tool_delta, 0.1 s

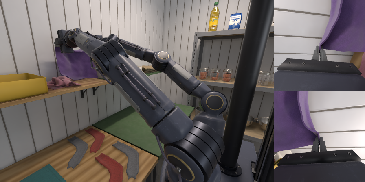R -330 -56 952, -82 8 57, -7 -100 5, 3. L -450 -56 781, -81 8 57, 7 100 -4, 3. Base. Camera 585, 0 27 96, 100 -1 0

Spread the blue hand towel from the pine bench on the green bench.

R500480505504500500501 L501520504496500500499 B500500500
